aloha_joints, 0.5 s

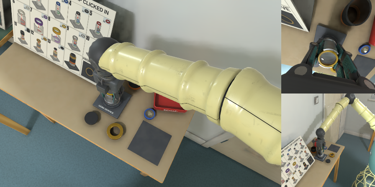R joints 129 12 49 101 -52 -59 76, 697 63 804, 0 -1 -100, -22 -98 1, 39. Torso joints 413. Camera 429 -64 1460, 41 4 -91, 26 -96 8
[2.253, 0.204, 0.855, 1.763, -0.905, -1.026, 1.329, 0.35, 0.413]

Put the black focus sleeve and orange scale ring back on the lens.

[2.257, 0.208, 0.863, 1.761, -0.902, -1.036, 1.328, 0.50, 0.413]
